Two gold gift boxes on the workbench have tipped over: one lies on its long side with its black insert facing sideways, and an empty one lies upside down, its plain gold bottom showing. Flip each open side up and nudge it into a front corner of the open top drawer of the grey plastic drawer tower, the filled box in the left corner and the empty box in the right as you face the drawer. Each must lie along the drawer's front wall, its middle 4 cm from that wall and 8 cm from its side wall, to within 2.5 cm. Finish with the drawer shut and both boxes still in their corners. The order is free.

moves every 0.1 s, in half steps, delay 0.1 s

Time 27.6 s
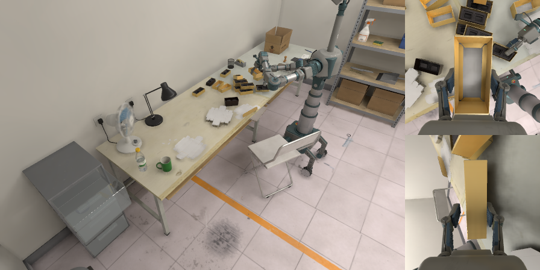C542 R651838819468552421498583556052e745791844 L613774779485591538593500536066e635750685

R504484519
R502478526
R501472527506500500500
R502468526511500500500
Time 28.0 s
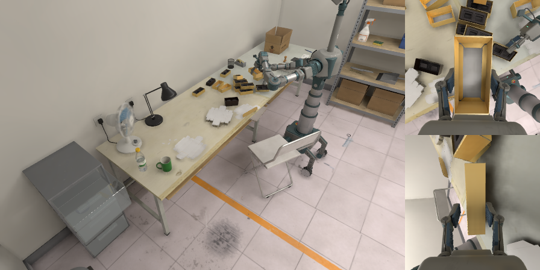C542 R651836823468552421498583556052e745789846 L613774779485591538593500536066e635750685

R504462521520500503500
R504460516525500504503
R504464507532500502500
R503472500535502503510
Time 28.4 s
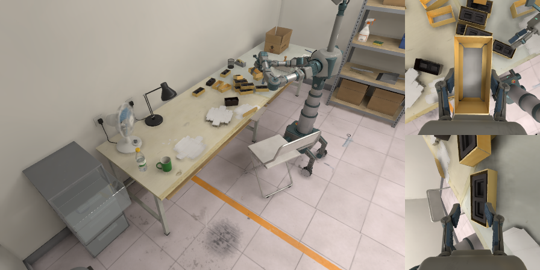C542 R651829828467562429497575566052e748786851 L613774779485591538593500536066e635750685

R502484493534502504500e508494512
R502494487534502504517
R502500484537502504500
R503502483537500504507
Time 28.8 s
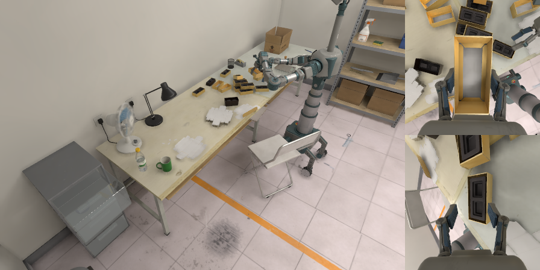C542 R651826827465577447496555583069e751784855 L613774779485591538593500536066e635750685

R503502483535500503500
R502504482535502503508
R501504483535502503500
R501502483535500503507
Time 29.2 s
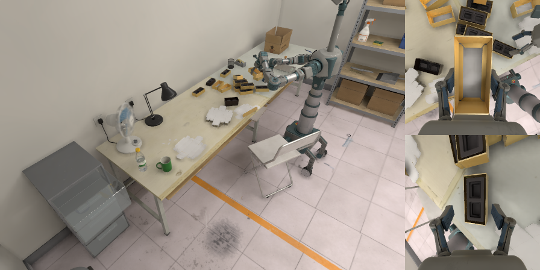C542 R651827823462588470496531595083e750782857 L613774779485591538593500536066e635750685

R502500484534500504500
R502500484528502504500
R502500490521502502500
R503498494514500500500
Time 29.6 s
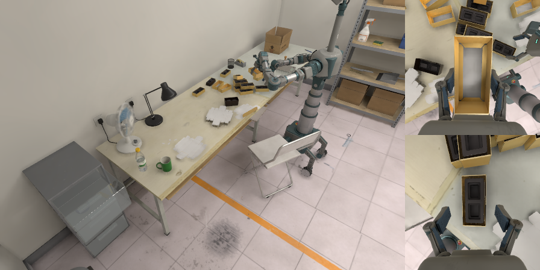C542 R650828820460591492496507600090e747780855 L613774779485591538593500536066e635750685

hold
R504496499501500501503
R503498500501500501503
R503498500500500500500
